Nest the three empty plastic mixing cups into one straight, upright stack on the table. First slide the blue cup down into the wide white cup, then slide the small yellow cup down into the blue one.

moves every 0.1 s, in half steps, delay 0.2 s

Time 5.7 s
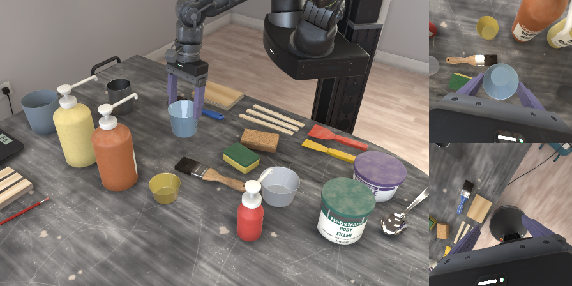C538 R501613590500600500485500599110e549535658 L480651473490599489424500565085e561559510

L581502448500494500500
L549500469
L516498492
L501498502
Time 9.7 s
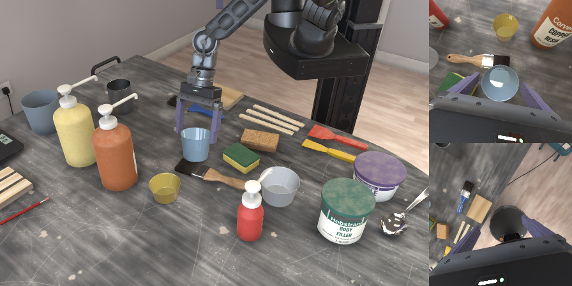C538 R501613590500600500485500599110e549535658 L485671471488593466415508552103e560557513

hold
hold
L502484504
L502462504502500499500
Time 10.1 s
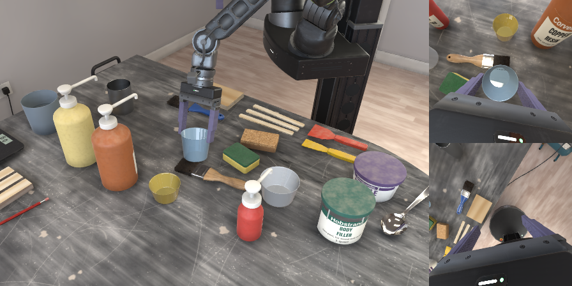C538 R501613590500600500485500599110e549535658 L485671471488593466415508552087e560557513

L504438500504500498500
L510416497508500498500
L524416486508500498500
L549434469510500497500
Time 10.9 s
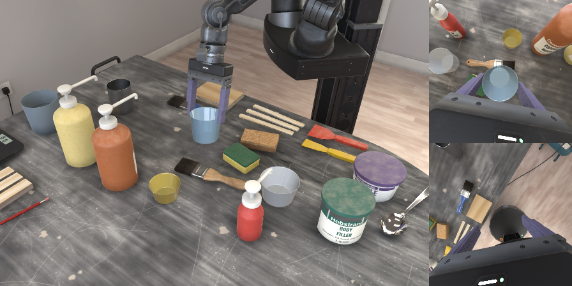C538 R501613590500600500485500599110e549535658 L495650465489596474415505553087e571549517

L585504442508500498500e529506487
L583504443505500497500e528508484
L585504442505498497500
L583504443508498498500
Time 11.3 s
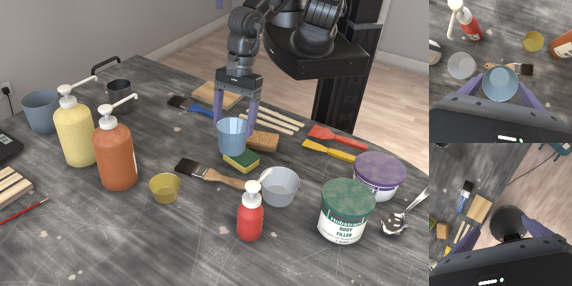C538 R501613590500600500485500599110e549535658 L513651452490597480415503553087e578549516

L580504446508500498500
L575504449506500499500
L562502458504500498500
L544502471
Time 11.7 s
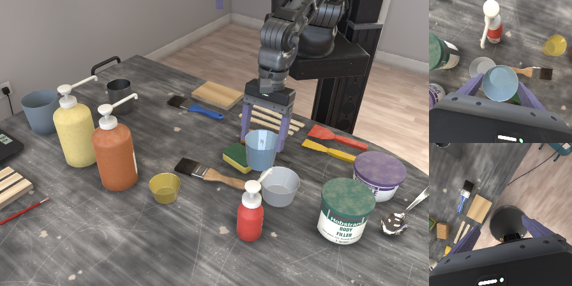C538 R501613590500600500485500599110e549535658 L531652439492599485415501553087e583551512

L526498485500500500500
L513498494
L506498499
hold
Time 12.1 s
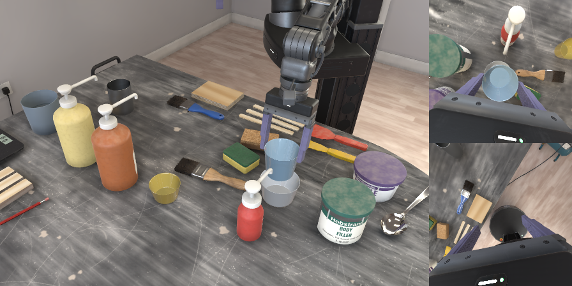C538 R501613590500600500485500599110e549535658 L541653432492599488415500553087e585554509

hold
L501498502502500499500
hold
hold
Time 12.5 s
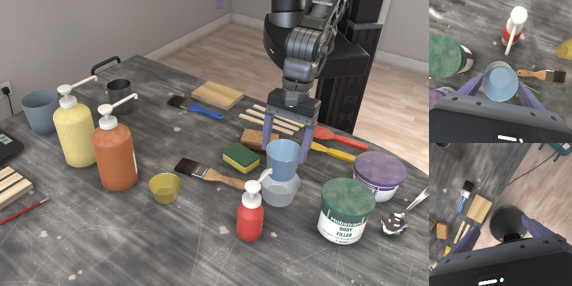C538 R501613590500600500485500599110e549535658 L542653431492599488415500553087e585554509

L501496502
L503506501
L504528500
L504546498498500501500
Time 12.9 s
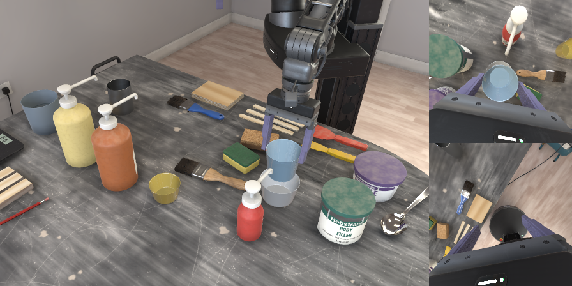C538 R501613590500600500485500599110e549535658 L542653431493599488415500553087e585554508

L500556496
L498552496
L500544500
L501534502
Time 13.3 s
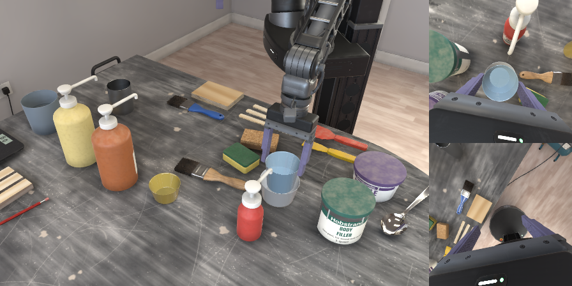C538 R501613590500600500485500599110e549535658 L542664430493599488415500553087e584558505

L501524502
L501514502500500500514
hold
hold
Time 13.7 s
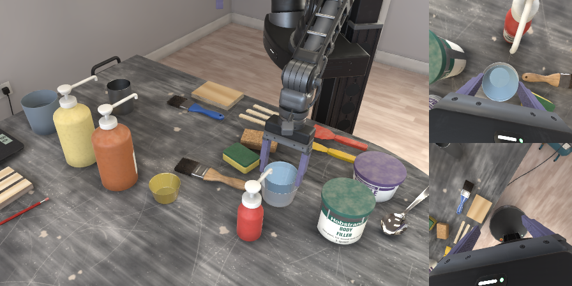C538 R501613590500600500485500599110e549535658 L542671430493599488415500553087e583561502

hold
hold
hold
hold
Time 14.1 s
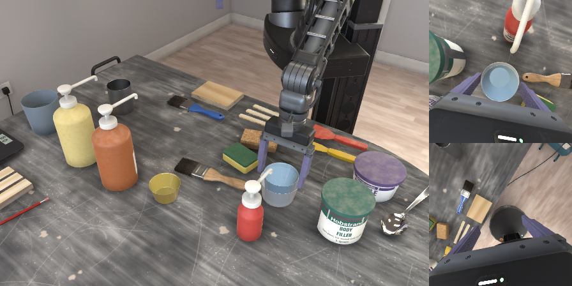C538 R501613590500600500485500599110e549535658 L542672430493599488415500553101e583562502

hold
L501474502498500501500
L498450501496502504460
L480436501492504506460
L456436502490506507460
L427460501492506506500
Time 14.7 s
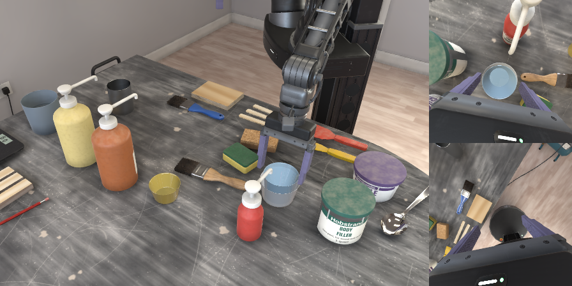C538 R501613590500600500485500599110e549535658 L541667430491599486416500554101e584559504

L406488500492504506500
L394504499492504506460e469526482
L394504499492504506460
L397504500490504507460
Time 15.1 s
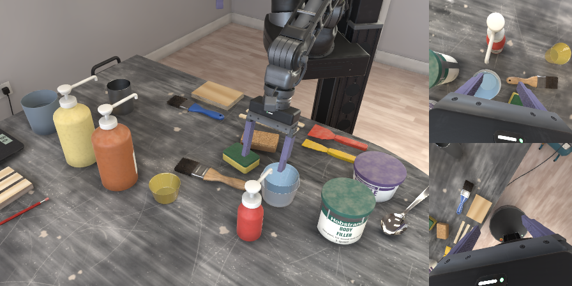C538 R501613590500600500485500599110e549535658 L526658430486597481418499557085e580557506

L398506502490504507460
L397510500490504507465
L397514500490504507500
L400520501490506507500
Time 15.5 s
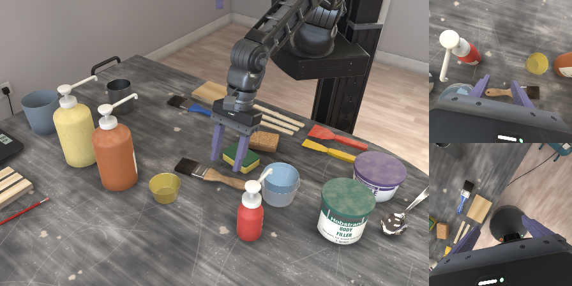C538 R501613590500600500485500599110e549535658 L503660429481595476419499559052e571564503

L402526500490506507500
L411532500490504507500
L422534501492504506500
L446528500493502504500
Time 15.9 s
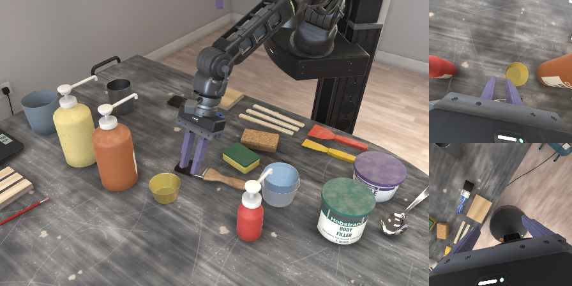C538 R501613590500600500485500599110e549535658 L481665429476592471422499562026e558574501

L469520500493502504500
L484510499
L494502501
hold
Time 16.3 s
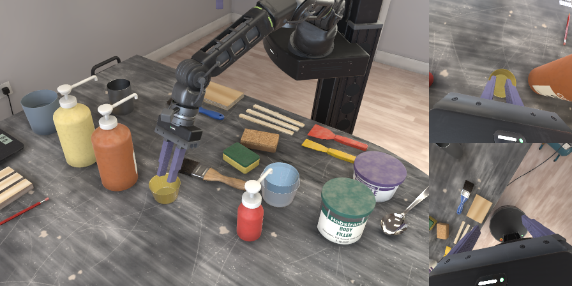C538 R500613590500600500485500599110e549535658 L468672429473590467423500564026e550583501

L501498502
hold
hold
L502516504
L503534505e501520493
